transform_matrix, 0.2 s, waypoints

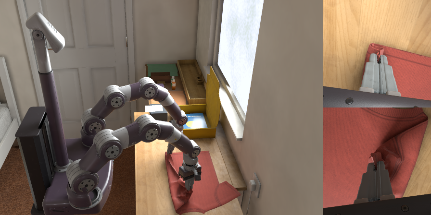R 507 -4 69, 0 0 -100, -92 -40 0, 4. L 443 310 36, -24 0 -97, 97 0 -24, 4. Base. Camera 297 -1165 1209, 6 86 -51, 100 -7 0
right matrix: 0.403 -0.915 -0.004 0.507 -0.915 -0.403 0.003 -0.004 -0.005 0.003 -1.000 0.069; gripper: 0.004
left matrix: -0.005 0.971 -0.240 0.443 1.000 0.004 -0.005 0.310 -0.004 -0.240 -0.971 0.036; gripper: 0.004
base: 0.000 0.000 0.000

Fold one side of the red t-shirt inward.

right matrix: 0.443 -0.897 0.003 0.518 -0.897 -0.443 0.002 -0.004 0.000 -0.003 -1.000 0.050; gripper: 0.000
left matrix: -0.005 0.968 -0.250 0.446 1.000 0.004 -0.005 0.310 -0.004 -0.250 -0.968 0.031
